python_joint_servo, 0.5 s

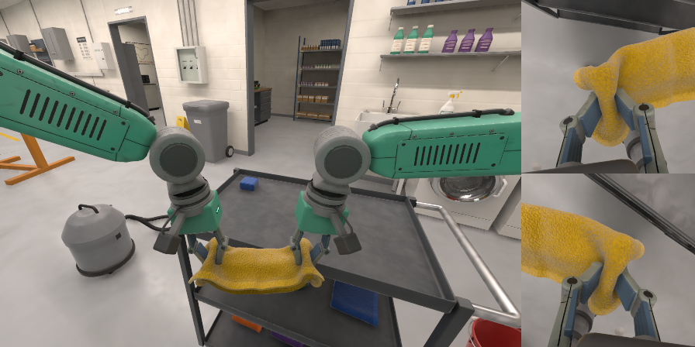R joints 111 29 78 112 -72 -74 79, 425 -83 951, 0 14 -99, 0 -99 -14, 13. L joints 136 19 48 113 -49 -50 64, 425 96 952, 1 -15 -99, -1 -99 15, 13. Torso joints 240. Base. Head 0 26. Camera 131 4 1276, 90 0 -44, 0 -100 0
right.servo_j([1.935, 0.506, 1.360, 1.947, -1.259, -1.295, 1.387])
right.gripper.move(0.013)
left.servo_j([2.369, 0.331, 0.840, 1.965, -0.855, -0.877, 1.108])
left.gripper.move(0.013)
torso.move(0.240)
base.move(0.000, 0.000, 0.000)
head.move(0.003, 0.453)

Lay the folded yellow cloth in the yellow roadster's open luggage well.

right.servo_j([1.935, 0.504, 1.362, 1.948, -1.259, -1.294, 1.383])
right.gripper.move(0.007)
left.servo_j([2.371, 0.333, 0.839, 1.967, -0.853, -0.877, 1.112])
left.gripper.move(0.006)
base.move(-0.013, -0.001, 0.051)
head.move(0.003, 0.455)
